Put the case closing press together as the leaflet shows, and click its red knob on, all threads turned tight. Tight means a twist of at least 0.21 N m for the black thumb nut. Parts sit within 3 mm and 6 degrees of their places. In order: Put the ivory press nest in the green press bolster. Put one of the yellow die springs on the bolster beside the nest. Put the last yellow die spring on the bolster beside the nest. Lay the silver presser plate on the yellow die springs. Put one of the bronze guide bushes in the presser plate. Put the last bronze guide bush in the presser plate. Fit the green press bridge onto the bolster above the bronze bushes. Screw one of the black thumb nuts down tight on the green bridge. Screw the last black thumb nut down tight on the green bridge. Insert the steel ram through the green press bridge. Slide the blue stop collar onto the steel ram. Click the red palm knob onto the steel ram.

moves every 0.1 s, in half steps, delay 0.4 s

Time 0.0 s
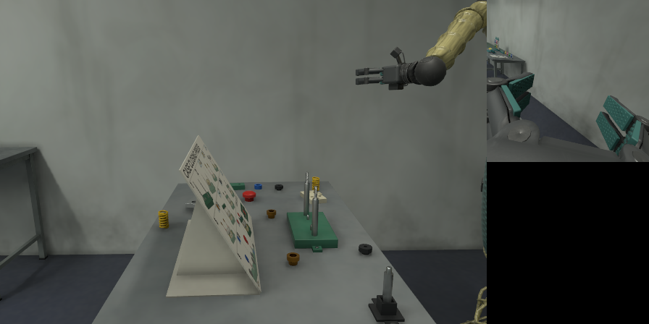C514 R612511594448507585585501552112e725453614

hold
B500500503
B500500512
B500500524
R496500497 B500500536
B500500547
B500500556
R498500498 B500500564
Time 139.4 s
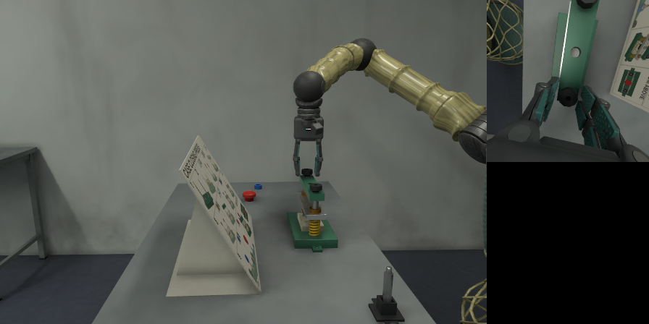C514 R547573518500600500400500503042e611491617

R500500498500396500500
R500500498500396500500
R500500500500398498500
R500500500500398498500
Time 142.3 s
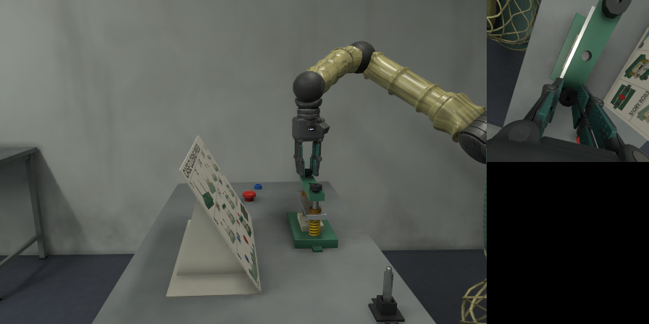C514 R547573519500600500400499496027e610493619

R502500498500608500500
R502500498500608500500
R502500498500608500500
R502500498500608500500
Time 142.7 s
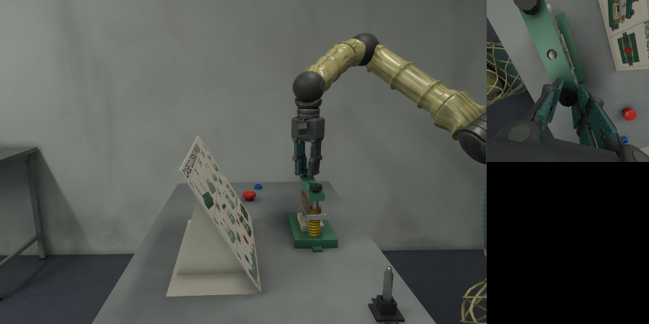C514 R547573519499600500428500569027e612486615

R502500498500608500500
R503500496500608500500
R503500496500608500500
R503500496500608500500
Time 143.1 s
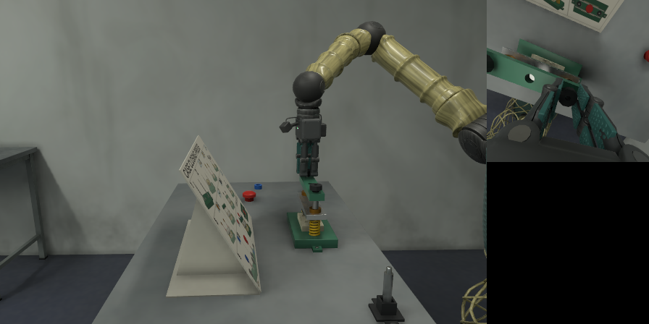C514 R547573519499600500501500600027e615477610

R503500496500608500500
R503500496500608500500
R503500496500608500500
R503500496500608500500
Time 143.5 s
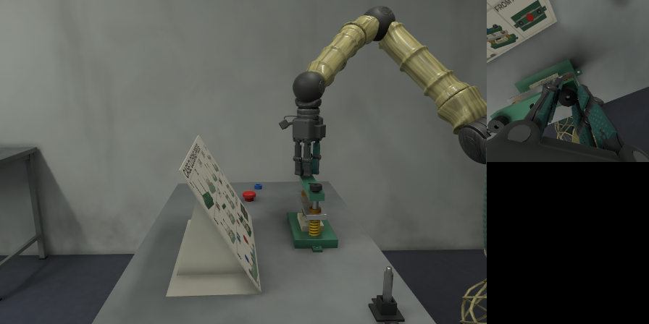C514 R547573519500600500580500560027e620463598

R501500496500608500500
R501500496502608500500
R501500496502586500500
R501500496502546500500
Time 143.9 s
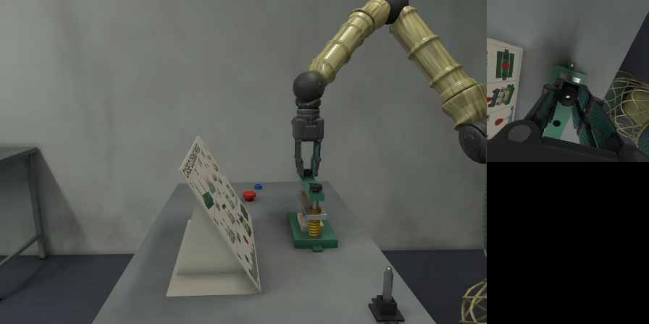C514 R547573519500600500600500492027e624453587

R501500496500516500515
hold
hold
hold
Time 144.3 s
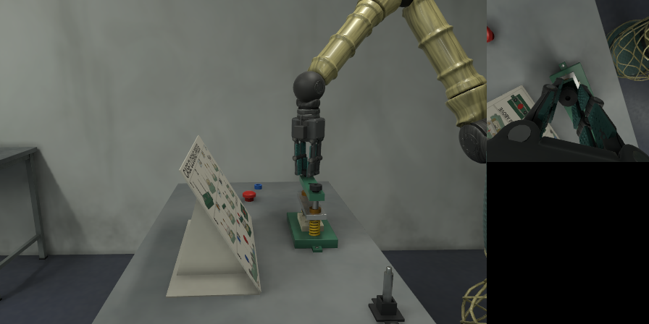C514 R547573519499600500572500430027e628443569

hold
hold
hold
R500500498500454500500
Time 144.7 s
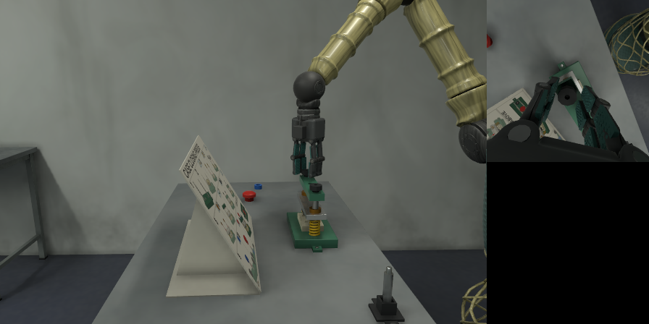C514 R547573518499600500569500428042e629442567

R500500500500410500500
R499500504500396500500
R500500500500396500500
R501500496500394500500
R500500498500394500500
R500502502500396500500
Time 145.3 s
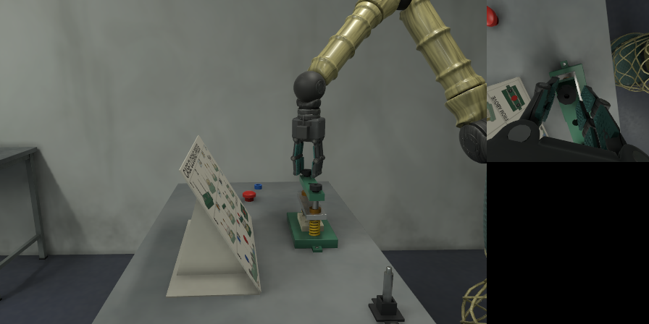C514 R547573518500600500589500455042e627446576

R500500500500396500500
R500500498500394500500
R500500498500394500500
R500500500500396500500
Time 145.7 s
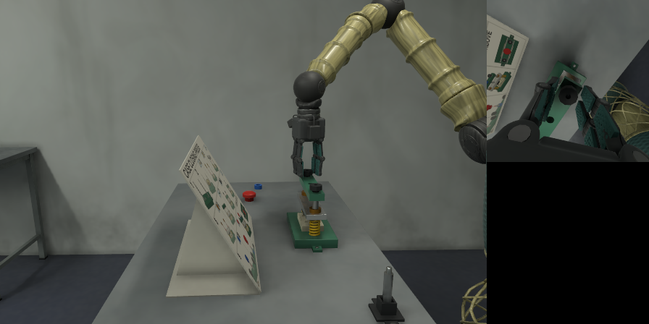C514 R547573518499600500591500542042e621461596

R500500500500394500500
R502500498500394500500
R500500498500396498500
R500500498500396498500
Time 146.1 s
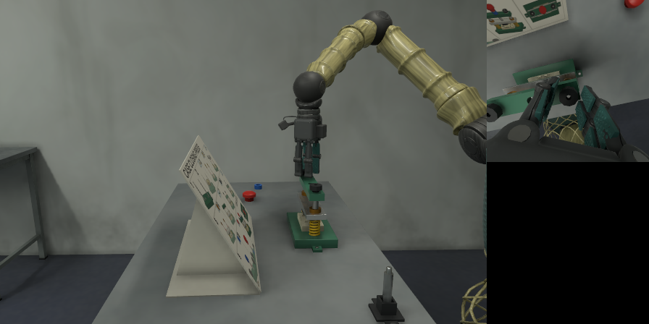C514 R547573518499600500543500590042e618470605

R500500500500394500500
R502500500500394500500
R500500500500394500500
R500500498500394500500
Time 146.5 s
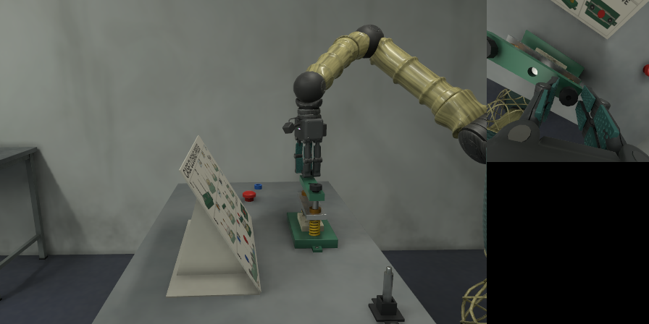C514 R547573519500600500465500594042e614481612

R500500498500394500500
R500500498500394500500
R500500500500394498500
R500500500500394498500
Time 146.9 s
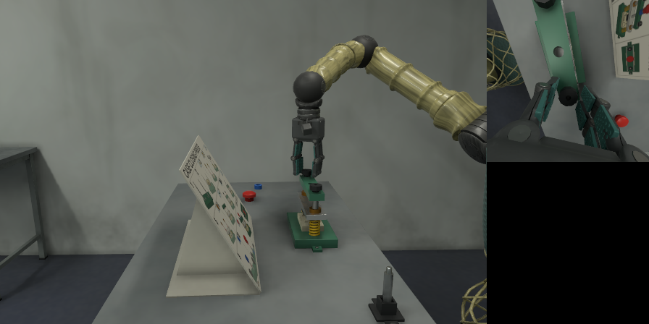C514 R547573519499600500408499540042e611489617

R500500500500396500500
R500500498500396500500
R500500498500402500500
R500500498500434500500
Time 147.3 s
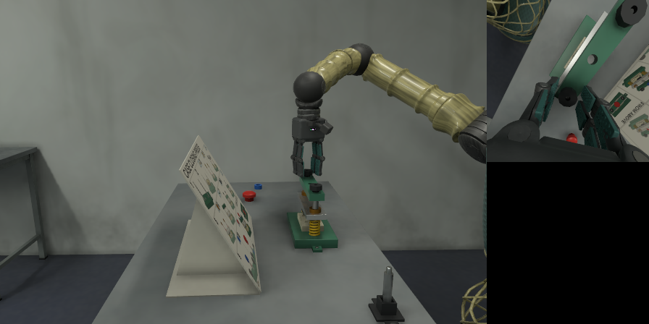C514 R547573519500600500412500453042e609497620

R502500500500472500500
R500500498500492500500
R500500498
hold
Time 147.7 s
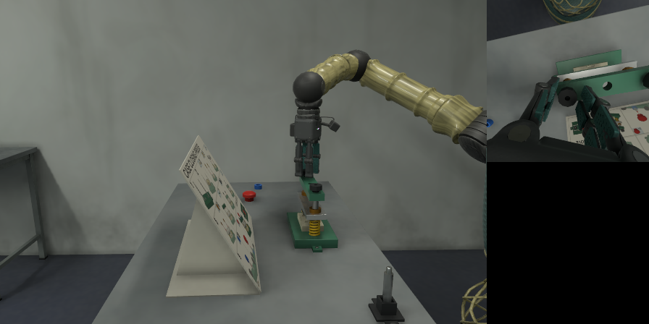C514 R547573519499600500466500406042e607502622

R500498500500502500469
hold
hold
hold
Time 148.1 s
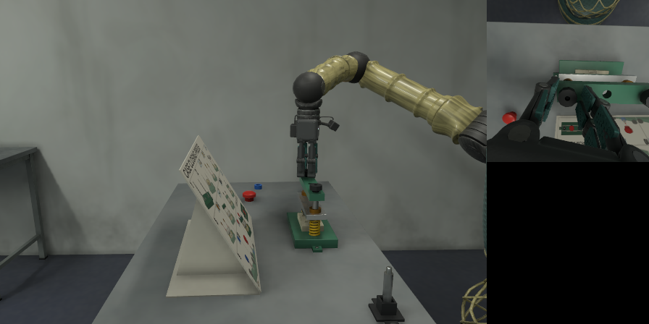C514 R547573518500600500473500404042e607502622

hold
hold
R500500498500544500500
R500500498500588500500e503486495
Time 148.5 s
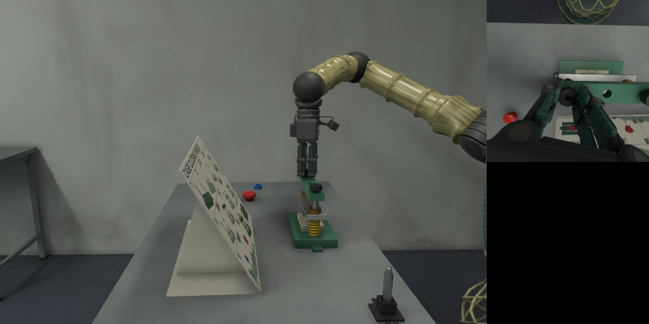C514 R547573519500600500472500404029e607502622

R500500498500604500500
R500500498500606500500
R500500498500606500500
R502500498500606500500
R502500498500606500500
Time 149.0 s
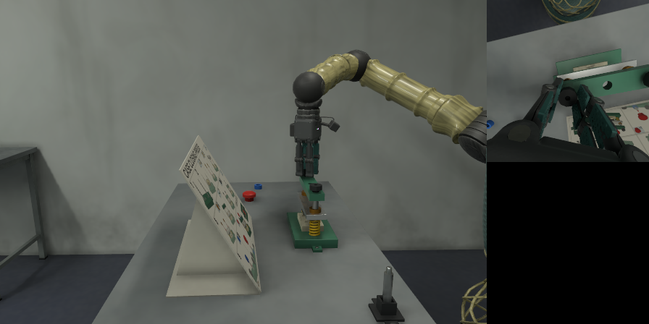C514 R547573519500600500443500417029e608500621

R502500498500606500500
R502500498500606500500
R502500498500606500500
R502500498500606500500
